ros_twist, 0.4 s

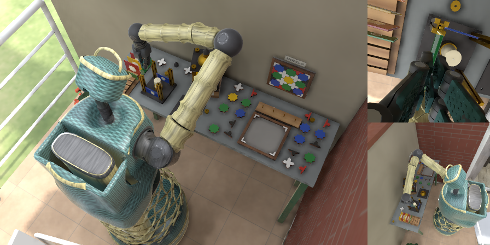R 503 159 196, 0 -1 -100, -3 -100 1, 3. Base. Camera -401 -694 1678, 40 29 -87, 49 -87 -6

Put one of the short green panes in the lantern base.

twist: {linear: {x: 0.000, y: -0.001, z: -0.090}, angular: {x: 0.00, y: 0.00, z: 0.00}}
gripper: {position: 0.000}
cmd_vel: {linear: {x: 0.000, y: 0.000}, angular: {z: 0.000}}
